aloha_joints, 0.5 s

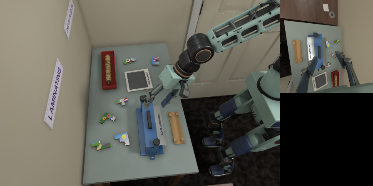R joints -29 16 -22 105 12 34 75, 587 106 279, 43 8 -90, 86 27 43, 74. Torso joints 386. Base. Camera 654 510 925, -1 -58 -82, -100 4 -2
[-0.510, 0.281, -0.381, 1.837, 0.203, 0.601, 1.301, 0.54, 0.386, 0.000, 0.000, 0.000]

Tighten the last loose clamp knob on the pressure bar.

[-0.500, 0.236, -0.366, 1.892, 0.185, 0.538, 1.212, 1.00, 0.386, 0.000, 0.000, 0.000]
